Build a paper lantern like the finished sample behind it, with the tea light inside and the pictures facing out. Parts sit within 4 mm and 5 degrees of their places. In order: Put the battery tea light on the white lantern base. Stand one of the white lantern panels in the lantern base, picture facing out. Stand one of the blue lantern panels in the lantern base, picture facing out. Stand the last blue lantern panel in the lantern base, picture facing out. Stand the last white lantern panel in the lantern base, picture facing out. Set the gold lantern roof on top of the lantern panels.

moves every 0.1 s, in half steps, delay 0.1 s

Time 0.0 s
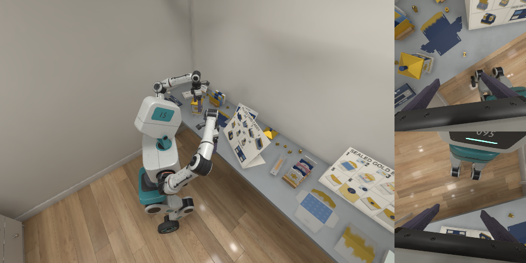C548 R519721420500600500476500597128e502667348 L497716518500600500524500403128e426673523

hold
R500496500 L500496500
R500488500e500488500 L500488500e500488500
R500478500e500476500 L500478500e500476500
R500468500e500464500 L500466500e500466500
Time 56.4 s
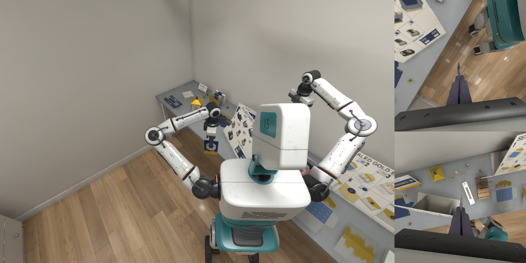C548 R636676435500600500533500406002e666628365 L515698400500600500487500401002e450646373

B500500581
B500500579
B500500575
B500500572
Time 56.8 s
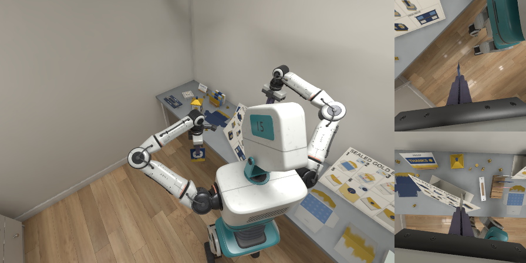C548 R604676449500600500555500417002e650628388 L496698386500600500511500401002e439646343

B500500568
B500500564
B500500559
B500500554
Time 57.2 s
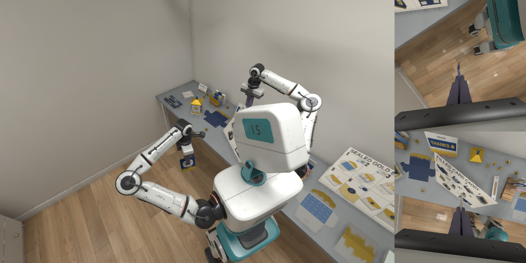C548 R576676454500600500571500430002e633628405 L483698370500600500531500405002e436646317

B500500549
B500500543
L502500501 B500500536
R502500501 B500500529
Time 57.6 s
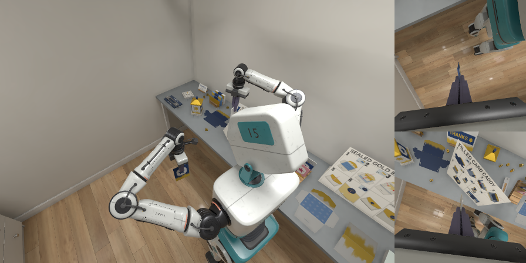C548 R556676455500600500580500440002e618628414 L476698358500600500544500410002e437646297

B500500523
B500500516
R503500500 B500500509
B501500503
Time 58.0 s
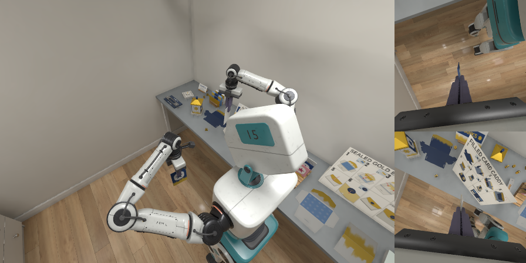C548 R547676454500600500584500446002e611628418 L473698353500600500550500413002e438646288

L502500501 B504500500
B509500500
R499500502 B515500500
B520500500
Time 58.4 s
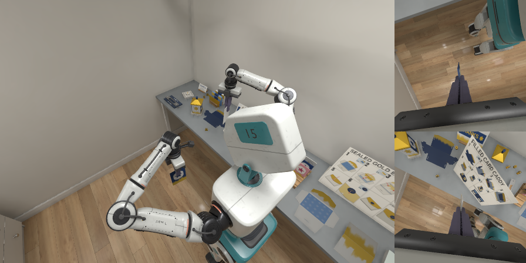C548 R546676456500600501584500446002e609628420 L472698355500600500550500413002e438646289

B526500500
B531500500
B535500500
B540500500
